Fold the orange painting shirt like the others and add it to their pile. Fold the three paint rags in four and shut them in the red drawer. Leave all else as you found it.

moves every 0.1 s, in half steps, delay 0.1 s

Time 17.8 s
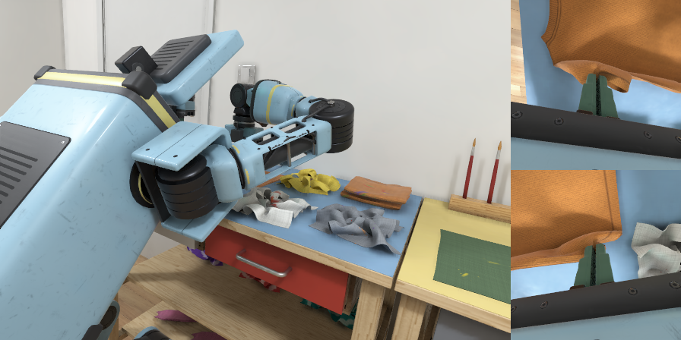C514 R492558481501600502585500447003e540514421 L435545521501600501585500447003e361515530

R502500504 L505500508
hold
hold
hold
R503498499 L503500499 B500501500
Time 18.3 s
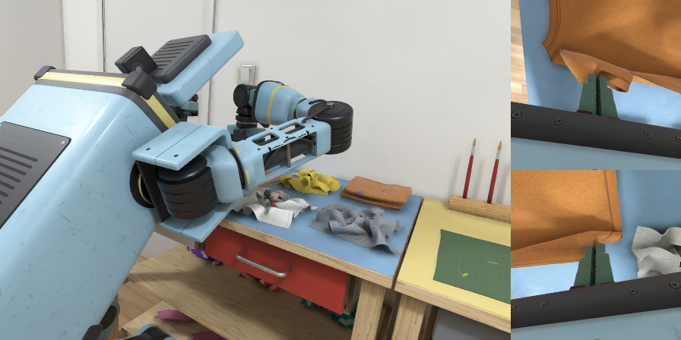C514 R493558482500600500585500447003e540515422 L436545523500600500585500447003e363516530

R505498496 L505500496 B500503500
R509500494 L509500494 B500505500
R512500491 L512500491 B500508500
R518500490 L518500490 B500510500
R519500488 L519500488 B500512500
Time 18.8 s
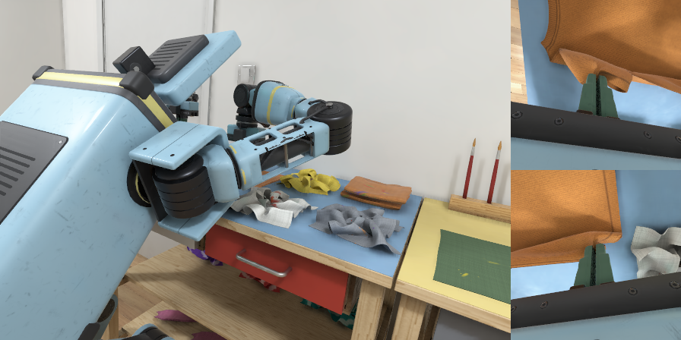C514 R493558482500600500585500447003e539516421 L436545522500600500584500446003e363515531

R522500488 L522500488 B500513500
R523500486 L525500487 B500514500
R524500484 L526500485 B500515500
R526500485 L525500482 B500515500
R526500485e512514481 L524500484 B500515500
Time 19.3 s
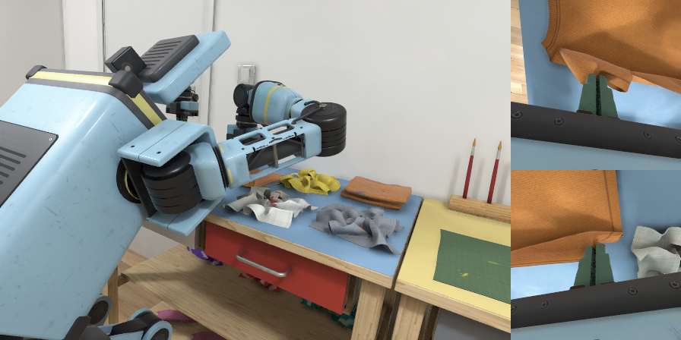C514 R493558482500600501585500447003e536516419 L436545523500600500585500447003e363514534

R524500484e510514483 L525500487 B500514500
R522502488 L522500488 B500513500
R518500490 L519500488 B500511500
R515500491 L515500491 B500510500
R512500491 L511500493 B500507500
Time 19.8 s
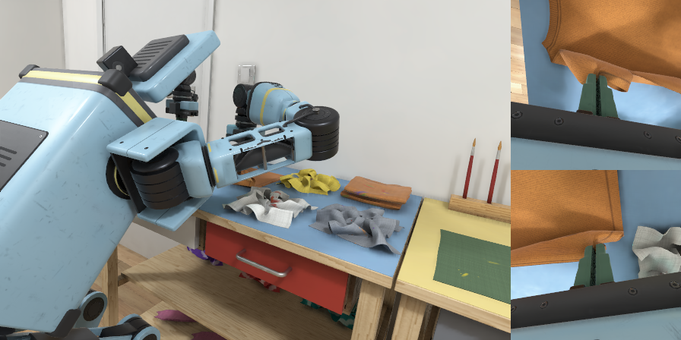C514 R492558482500600501585500447003e532519417 L436545523500600500585500447003e363513536

R508500495 L508500495 B500505500
hold
hold
R501500498
hold
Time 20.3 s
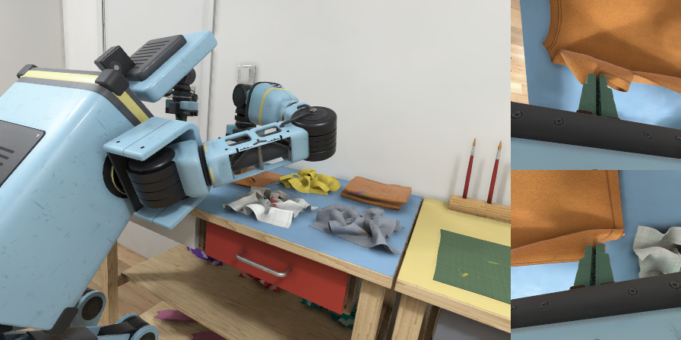C514 R492558482500600500585500447003e530519417 L436545523500600500585500447003e363513537

hold
R507502507495500504500 L511506516496500502500
R513504513490500505500 L523512531491500506500
R515508518487500506500 L526518537489500507500
R510508518489500507500e493496519 L525518536489500507500
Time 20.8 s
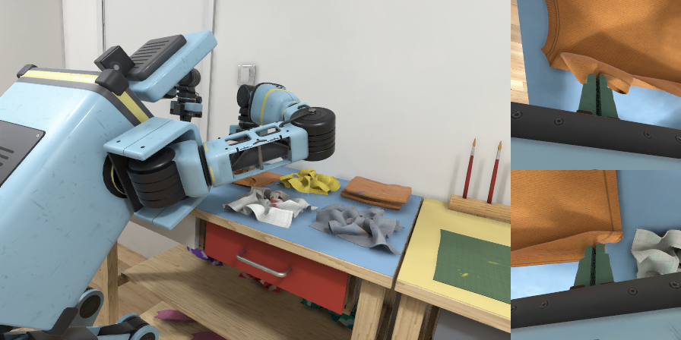C514 R494559484497600495585500447003e530519418 L439547527497600496585500447003e366515537

R509508515490500508500e492492516 L520520536489500507500
R509510515490500505500e491492518 L521522531489500507500
R509512515490500505500 L519526530490500505500
R510512513489500507500 L517530529491500506500
R509514512489498507500 L517530527490500508500
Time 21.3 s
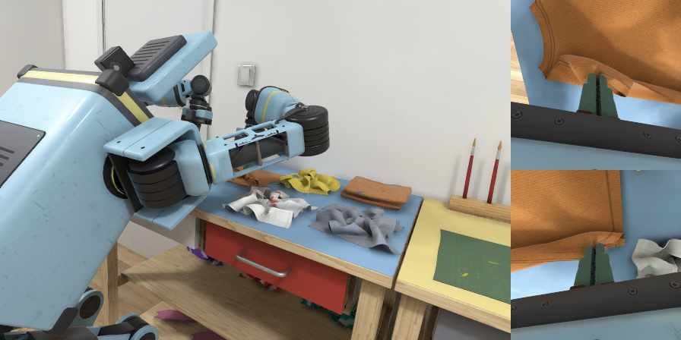C514 R497561489491598485585500447003e528518424 L444553536491598484585499447003e375520536

R507516511489498507500e495506516 L514532523489500507500e531508488
R506516509489500507500e496514521 L513536520490498505500e527504491
R505514508489500507500 L511534516491498506500e528512489
R503518507491500506500 L508538514490500508500e534522490
R504518505491500506500 L507536511490500505500e529520492
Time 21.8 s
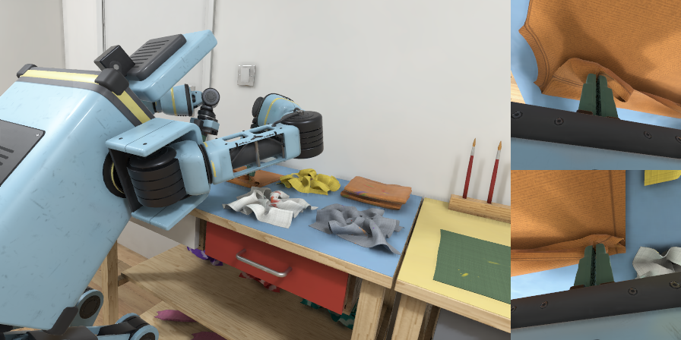C514 R498565491484595474585500447003e526522430 L448563542484595474585500447003e383523533

R503510502493500503500 L506520506493500503500e514514492
L501504503
R498500499500500500500 L498502499502500501500
hold
hold
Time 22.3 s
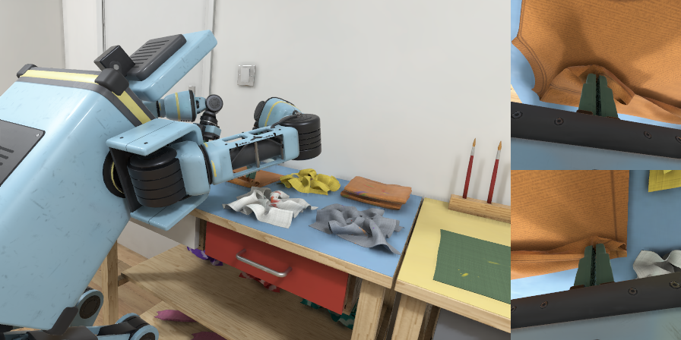C514 R499567492482594471585500447003e526523432 L448566543482594471585500447003e387527531

hold
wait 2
R498498496 L496494495
R495494490 L493488489
R494492487 L492484486
R493494489 L492484486e486484503
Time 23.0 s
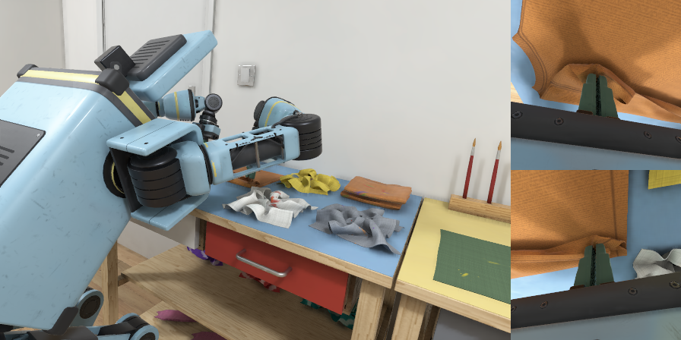C514 R498567491482594471585500447003e526523431 L448565542482594471585500447003e386526532

R493494489 L492484486e483478501
R494492487e500484488 L492486486e483480504
R496492488e498478487 L492486486
R493494489e499484490 L491488488
Re499490494 L494492491
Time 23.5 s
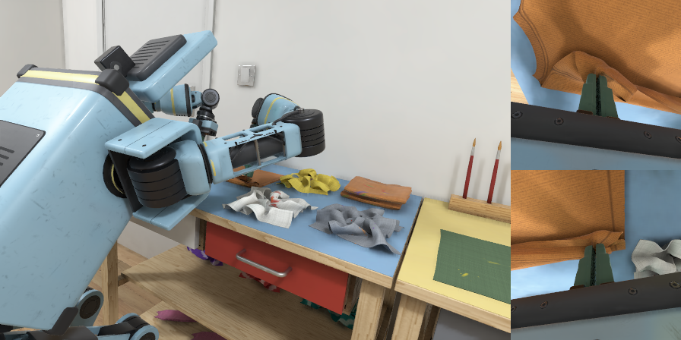C514 R497565487482594471585500447003e527520428 L446561538482594471585500447003e382521533

hold
L500500500
hold
hold
R495494492 L491484485
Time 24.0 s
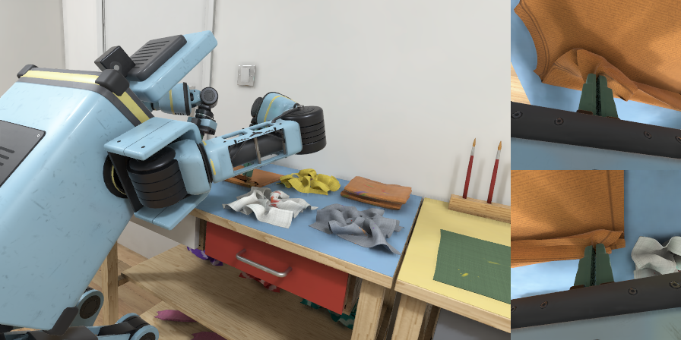C514 R496564486482594471585500447003e526519428 L445560537482594471585500447003e381521533

R492488486 L481466470
R491484485 L476458462
R491486485 L476462462
R491488485 L478462463
R491486485 L478462463
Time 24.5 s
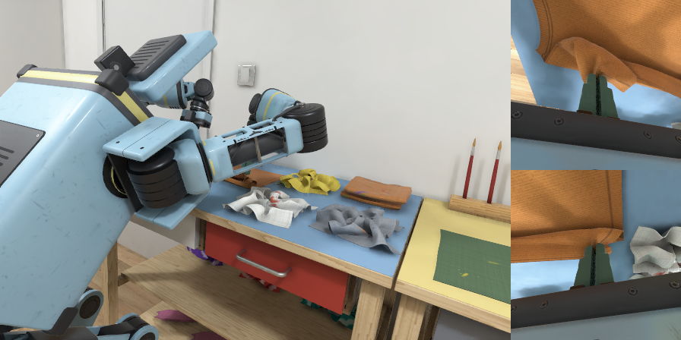C514 R494562483482594471585500447003e527517425 L440552529482594471585500447003e375517534

R490488482 L478468463e478476498
R488490481 L476474462
R488490481 L476476462
R490490482 L476476462
R490490482 L478476463
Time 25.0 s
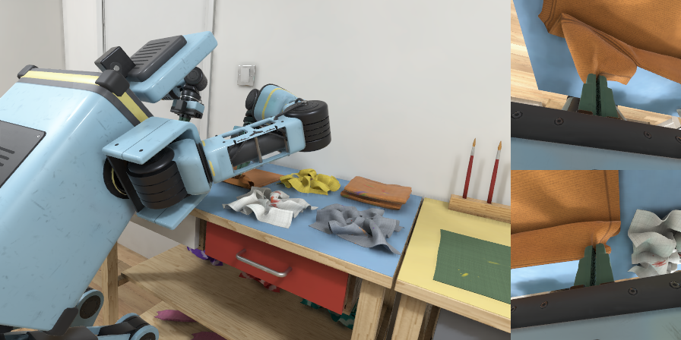C514 R491558478482594471585500447003e527515422 L434544519482594471585500447003e369511534

R491492485 L480480467
R496498495 L495498490
R505506508 L508516517
R508510514 L517526529
R508512514 L519528530e513510501
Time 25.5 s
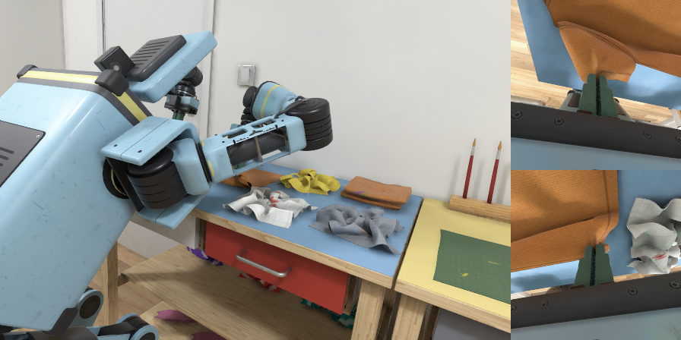C514 R490557476482594471585500447003e528515420 L431542514482594471585500447003e367510534

R509510512e502514513 L518526528
R509508512e500510512 L517524527
R507510511e499506509 L515526526
R507508511 L514524523
R506510509 L513524520
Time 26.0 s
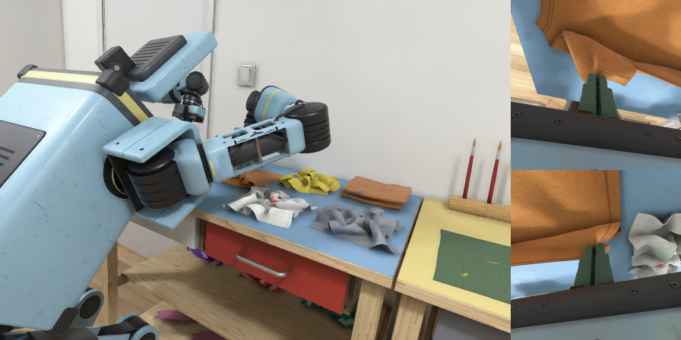C514 R492560480482594471585500447003e528517423 L436549522482594471585500447003e371514535

R506510509 L512524522
R506510509 L512522522
R506510509 L512522522
R508510510 L513524520
R507508511 L513524520
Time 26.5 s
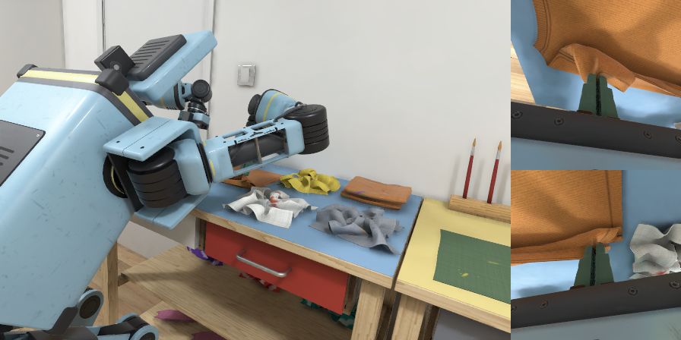C514 R494563482482594471585500447003e527518425 L439555528482594471585500447003e374518535

R505508508 L512522519
R505508508 L510520518
R506508506 L508520517
R506510506 L509522515
R505510508 L509522515
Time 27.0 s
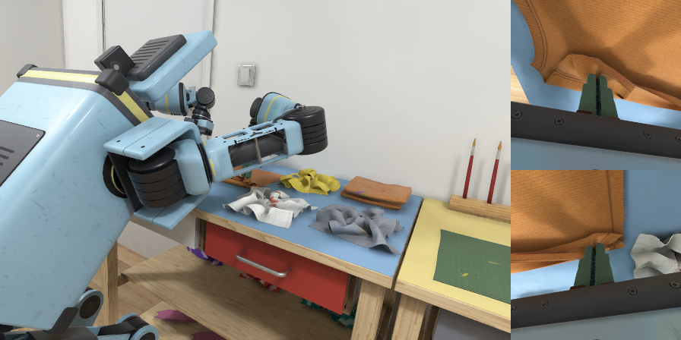C514 R495565485482594471585500447003e527519426 L443561533482594471585500447003e377522535

R503508507 L509518515
R502506504 L504510509
R502502501 L501504503
hold
hold
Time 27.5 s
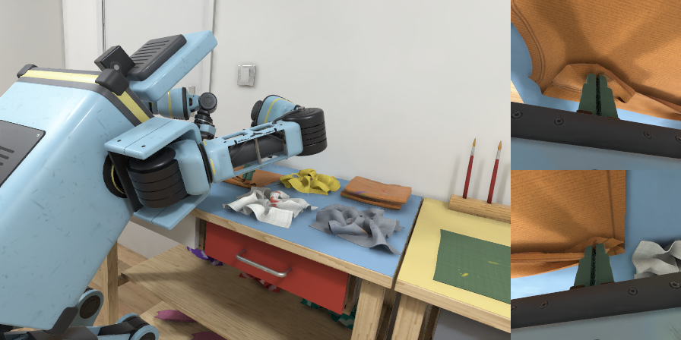C514 R496567486482594471585500447003e527519427 L444565536482594471585500447003e379524535

R502500501
R506500506 L502500501
R511500509500500500510 L503500502500500500510
R510500506 L503500502
R507500500500500500523 L502500501500500500518
R506500499 L502500501
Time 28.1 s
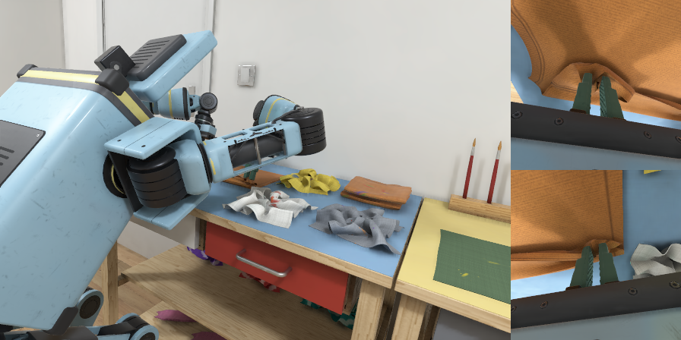C514 R498567487482594471585500447013e527519428 L445565536482594471585500447013e380524534

R506500499500500500514 L502500501500500500514
R506500499 L502500501
R507500497 L502500501
hold
hold
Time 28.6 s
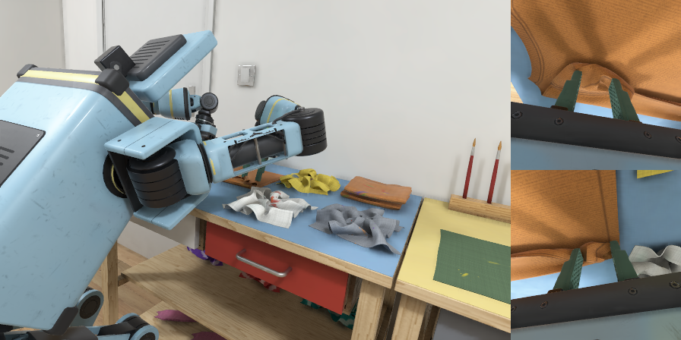C514 R500567487482594471585500447040e527520427 L445565537482594471585500447040e381524534

hold
R488486485500500500490 L489492479500500500490e482490506
R476476471500500500476 L480488460500500500482e468484511
R464486464 L476494452e464492513
R458504465 L478506456e471498513
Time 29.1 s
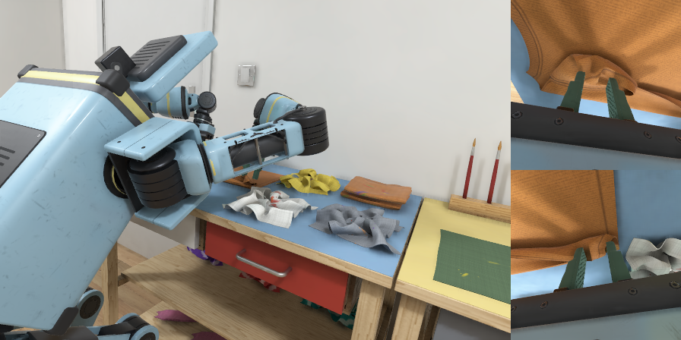C514 R497564484482594471585500447023e528518425 L443564532482594471585500447024e377522535

R473518479 L488518474
R490520494e504514500 L498520492
R500522500 L501522503
R502518504500500500500 L503518507
R509510508504500498500 L509510512504500498500
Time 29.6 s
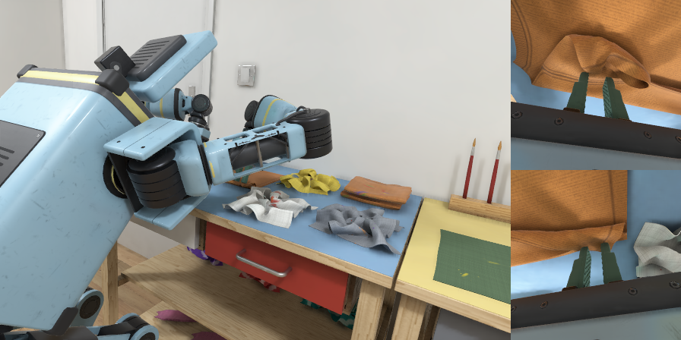C514 R491568479482594471585500447016e529520422 L440568526482594471585500447022e373524537

R516506512505500496500 L514506523505500496500
R519504514508500495500 L517502527508500495500
R518502516508500495500 L515502528508500495500
R519502514508500495500 L517500527508500495500
R518502516509500494500 L517502527508500495500
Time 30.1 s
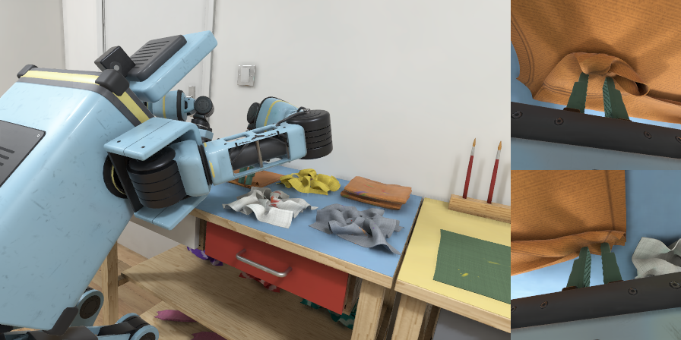C514 R495569482485596476585500447016e529520422 L444569532485596476585500447022e375525537

R518502516509500494500 L515502528509500494500e505492496
R519502514508500495500 L515502528508500495500
R519502514 L517500527507500497500
R520502517 L515502526503500499500
R519502519 L514502527
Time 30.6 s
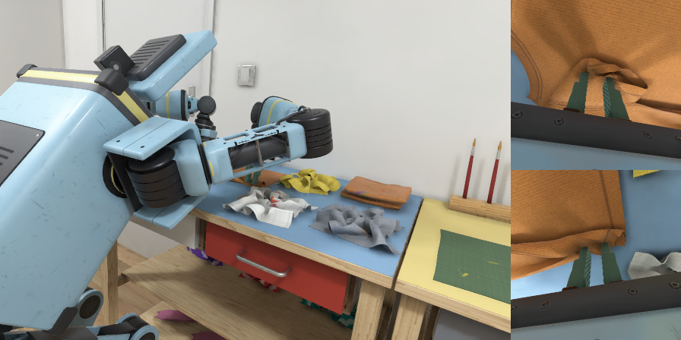C514 R500570486489598482585500447016e529520422 L448570540489598482585500447022e379524535

R518502516e499508509 L515502526
R518502516e499508509 L515500526
R520502517e497506512 L515500526
R519502519501500498500 L514500527
R519500519 L515498526501500498500
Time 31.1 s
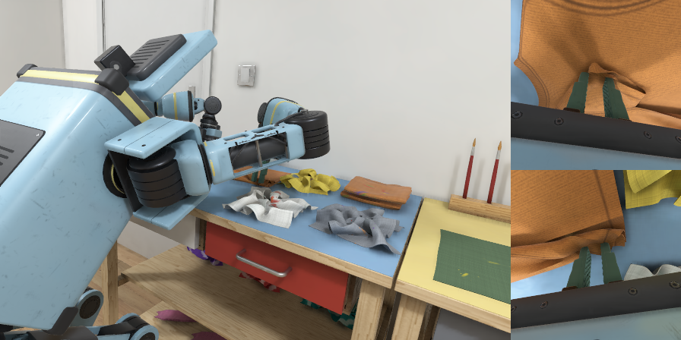C514 R505570491489598482585500447016e528521425 L452570547489598482585500447022e385525532

R516482519511500493500 L512480522511500493500
R513464520520500487500 L512462519519500488500
R512450519524500484500 L510450518523500486500e477460500
R512454519522500488500 L509454515523500486500
R509472512514500492500 L506474509515500491500
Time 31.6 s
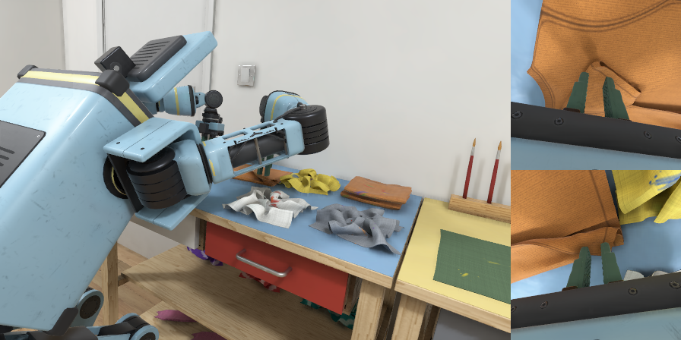C514 R510563496497600494585500447016e527517424 L455563553496600493585500447022e386521531

L502494504
hold
R500500500
R500500500500498500500
R498500499500484500500
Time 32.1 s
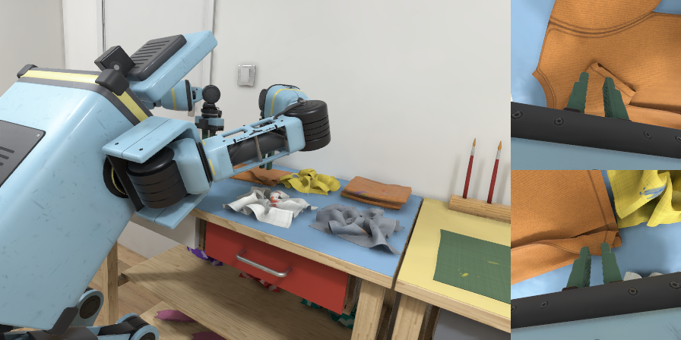C514 R511560498500600500585500447016e527516423 L456560554500600500585500447022e383518531

R499502497500470500503 L500500500
R498502496500464500500e504512500
R498504496500462500500
R498504496500462500500
R498502496500464500500
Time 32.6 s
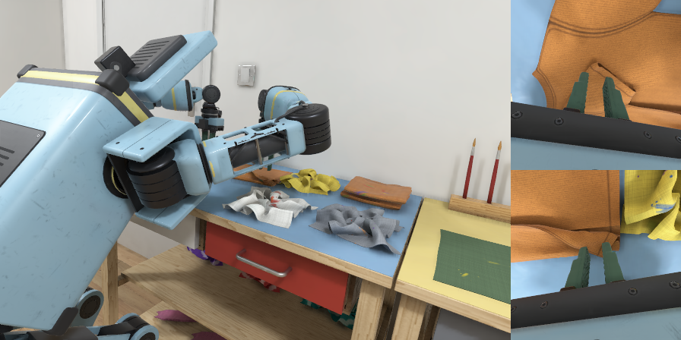C514 R510560497500600500597500474019e528517422 L456560554500600500585500447022e383518531

R498502496500464500500
R499502497500462500503
R499502497500462500500 L500500500
R498502496500464500500
R498502496500464500500e503510502
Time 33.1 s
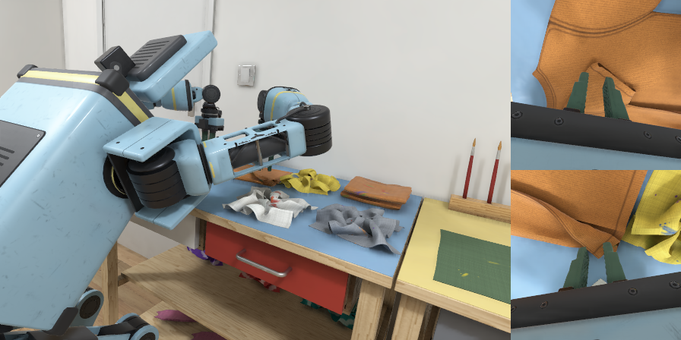C514 R510561496500600500600500510022e529518422 L456560554500600500585500447022e383518531

R498502496500462500500
R499504494500462500500
R499504494500464500503
R499502497500464500500
R498502496500464500500
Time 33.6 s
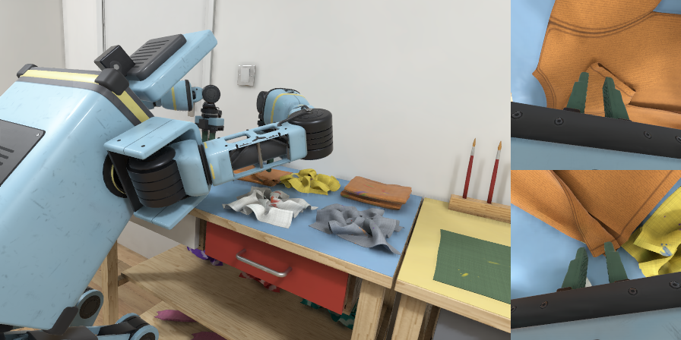C514 R509561495500600501590500544025e529520421 L456560554500600500585500447022e383518531

R498502496498464499500
R498502496498462499500e503510499
R498502496500462500500
R499502497500464500504
R499500497500464500500
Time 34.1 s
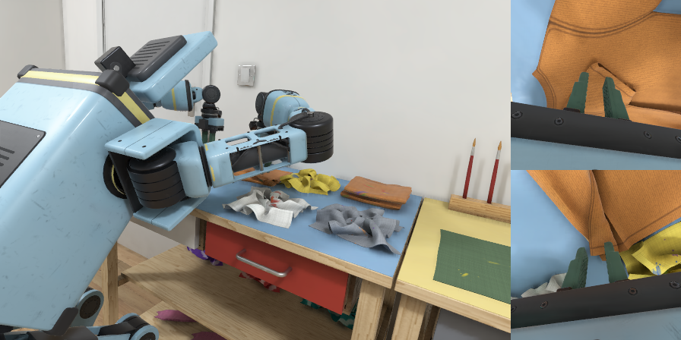C514 R509562494500600500569500572025e530521421 L456560554500600500585500447022e383518531

R498502496500462500500
R498504496500464500500
R498502496500466500500
R499502497500478500500
hold
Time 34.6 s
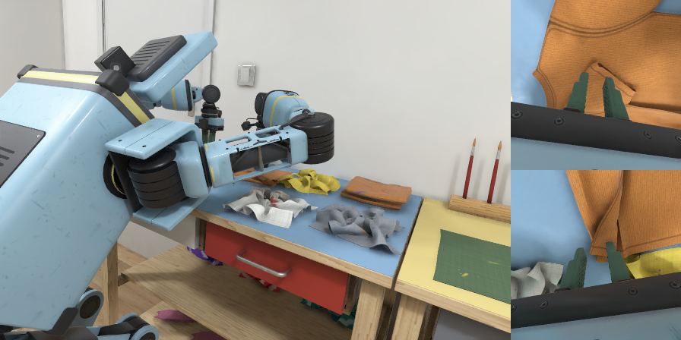C514 R508562493500600500541500591029e530522420 L456560554500600500585500447022e383518531

hold
hold
R498502499513500494500e508510484
R499504497526500488500
R500504496532500487500
R500502496532500487497
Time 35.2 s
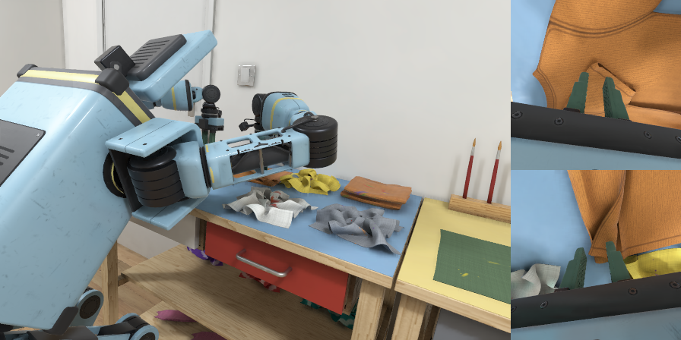C514 R508563493505599510540489591029e532523416 L456559554500600500585500447022e383518531

R500502496532500487500
R499502494532500487500
R499502494532500487500
R500500496530500486500
R500500496530500486500e506522459
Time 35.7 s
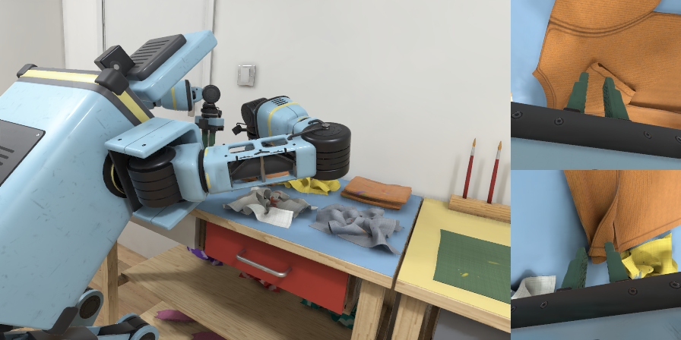C514 R508564491517590539536457583026e535526402 L456560554500600500585500447022e383518531

R499500494532500487497
R499500494532500487500
R499500494529500487500
R499506497517500492500
R501514503
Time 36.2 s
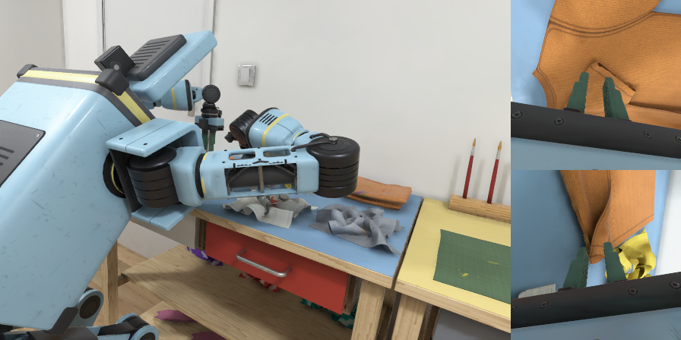C514 R508564490528573563529431566023e536532391 L456560554500600500585500447022e383518531

R502518504
R502516504
R505508508
R506502513
R507500516
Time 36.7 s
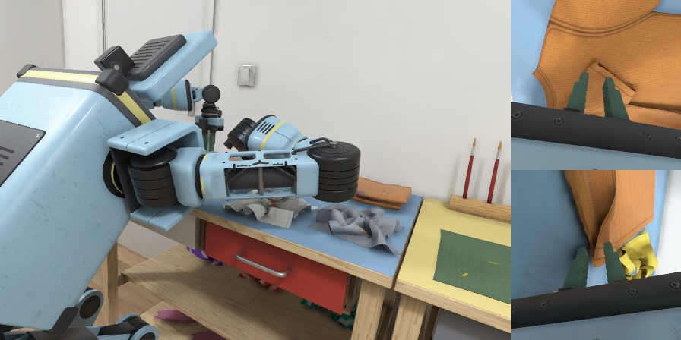C514 R509567491529571565528429565023e536533391 L456560554500600500585500447022e383518531

R507500516
R507498516
R507498516
Re502504508
R501500503
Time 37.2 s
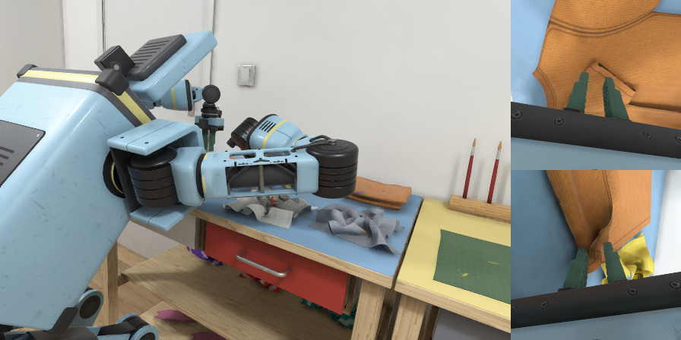C514 R511567495529571564528429565023e536532395 L456560554500600500585500447022e383518531

hold
hold
hold
R499504497500500500491
R499506494500500500477
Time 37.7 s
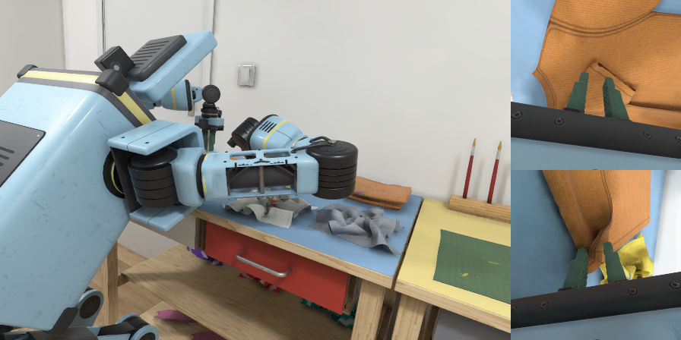C514 R511567496529571565528429565023e536533395 L456560554500600500585500447022e383518531

R497506493
R496506495
hold
R501502498
hold
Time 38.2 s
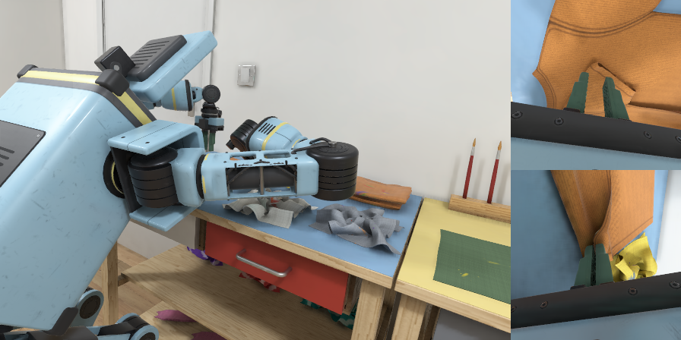C514 R510568495529571565528429565003e536534394 L456560554500600500585500447022e383518531

hold
hold
R499492497490500505500
R498486492479500511500
R497482489474500512500
R497482489474500512500
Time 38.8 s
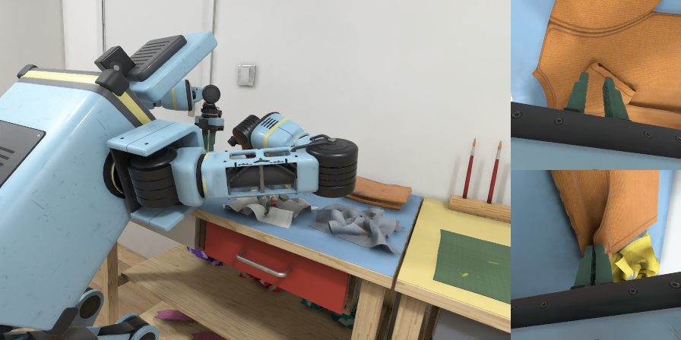C514 R510567494526576559531436570003e536532395 L456560554500600500585500447022e383518531

R497480489474500512500e496482526
R497480489472500511500
R498482487472500511500
R498482487474500512500
R498482485474500512500
